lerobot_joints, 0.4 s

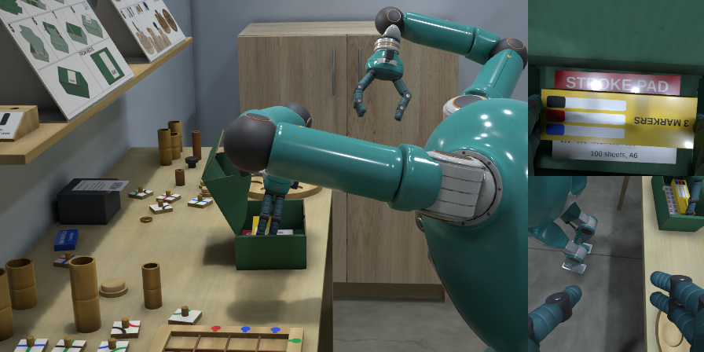R joints 119 133 -66 118 150 -93 4, 310 -338 210, -1 57 -82, 94 28 18, 69, tips 0 -44 145, 12 42 147, -12 43 147. L joints 131 51 -83 116 -91 89 20, 475 48 41, 25 9 -97, 29 -96 -2, 126, tips 0 81 142, 12 -77 145, -12 -78 144. Torso joints 314. Base. Camera -22 1549 635, 30 -91 -29, -95 -30 -3
{"right_j1.pos": 118.9, "right_j2.pos": 132.7, "right_j3.pos": -65.6, "right_j4.pos": 118.3, "right_j5.pos": 149.7, "right_j6.pos": -93.1, "right_j7.pos": 4.2, "right_grip.pos": 55, "right_thumb_x.pos": 0.0, "right_thumb_y.pos": -43.6, "right_thumb_z.pos": 145.2, "right_index_x.pos": 11.5, "right_index_y.pos": 42.4, "right_index_z.pos": 146.7, "right_middle_x.pos": -11.5, "right_middle_y.pos": 42.6, "right_middle_z.pos": 146.8, "left_j1.pos": 131.0, "left_j2.pos": 50.7, "left_j3.pos": -83.3, "left_j4.pos": 115.6, "left_j5.pos": -91.5, "left_j6.pos": 88.7, "left_j7.pos": 20.3, "left_grip.pos": 100, "left_thumb_x.pos": 0.0, "left_thumb_y.pos": 80.9, "left_thumb_z.pos": 141.9, "left_index_x.pos": 11.5, "left_index_y.pos": -77.0, "left_index_z.pos": 145.2, "left_middle_x.pos": -11.5, "left_middle_y.pos": -78.2, "left_middle_z.pos": 144.2, "t1.pos": 314.5, "forward.pos": 0.0, "left.pos": 0.0, "turn_left.pos": 0.0}

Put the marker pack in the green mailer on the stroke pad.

{"right_j1.pos": 118.9, "right_j2.pos": 132.7, "right_j3.pos": -65.6, "right_j4.pos": 118.3, "right_j5.pos": 149.7, "right_j6.pos": -93.1, "right_j7.pos": 4.2, "right_grip.pos": 55, "right_thumb_x.pos": 0.0, "right_thumb_y.pos": -43.5, "right_thumb_z.pos": 145.1, "right_index_x.pos": 11.5, "right_index_y.pos": 42.7, "right_index_z.pos": 146.7, "right_middle_x.pos": -11.5, "right_middle_y.pos": 42.5, "right_middle_z.pos": 146.9, "left_j1.pos": 129.7, "left_j2.pos": 50.3, "left_j3.pos": -84.1, "left_j4.pos": 116.0, "left_j5.pos": -93.2, "left_j6.pos": 87.8, "left_j7.pos": 20.9, "left_grip.pos": 100, "left_thumb_x.pos": 0.0, "left_thumb_y.pos": 64.9, "left_thumb_z.pos": 147.9, "left_index_x.pos": 11.5, "left_index_y.pos": -61.0, "left_index_z.pos": 150.2, "left_middle_x.pos": -11.5, "left_middle_y.pos": -69.2, "left_middle_z.pos": 147.2, "t1.pos": 314.5, "forward.pos": 0.1, "left.pos": 0.0, "turn_left.pos": 0.0}
